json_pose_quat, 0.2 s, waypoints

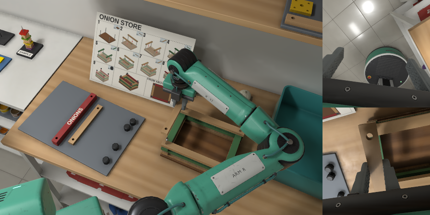R 445 -521 170, -3 -2 -100, -76 -65 3, 23. L 645 251 212, 0 0 -100, 0 -100 0, 110. Base. Camera -114 -180 1060, 52 -25 -81, -40 -91 2
{"right": {"position": [0.445, -0.521, 0.170], "rotation": [0.016, 0.909, -0.417, -0.007], "gripper": 0.023}, "left": {"position": [0.645, 0.251, 0.212], "rotation": [0.000, -1.000, 0.000, 0.001], "gripper": 0.110}, "base": [0.000, 0.000, 0.000]}

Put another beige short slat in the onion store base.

{"right": {"position": [0.428, -0.550, 0.162], "rotation": [0.020, 0.910, -0.413, -0.006], "gripper": 0.000}, "left": {"rotation": [0.000, -1.000, 0.000, 0.000]}}
